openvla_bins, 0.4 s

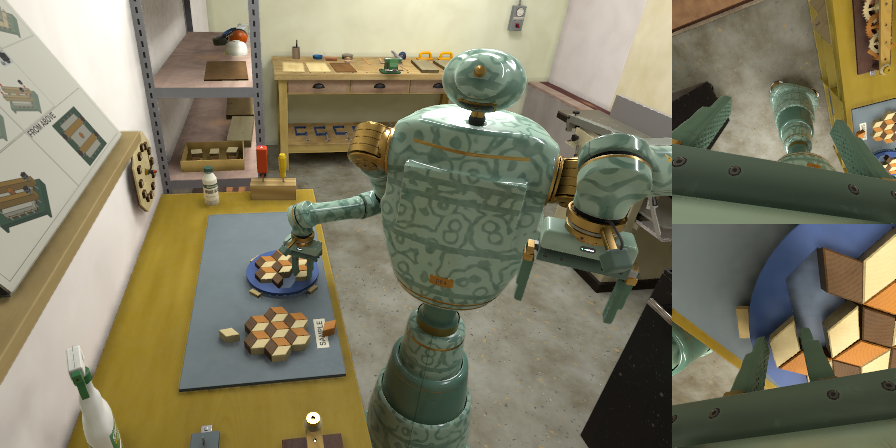R -104 154 1439, -4 85 52, -93 -22 30, 35. L 332 113 670, -3 85 52, -93 -22 30, 110. Base. Camera 935, 4 -85 -52

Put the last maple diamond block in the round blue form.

122 117 112 129 119 122 100 128 128 128 128 128 128 255 128 128 128
